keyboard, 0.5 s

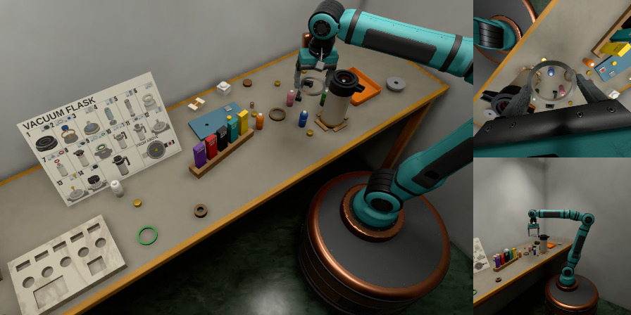R 248 764 866, 0 100 -1, -100 -1 -7, 90. Camera 1017, 0 80 60, 100 -1 0

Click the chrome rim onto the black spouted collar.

> d96 r2 w53 x10
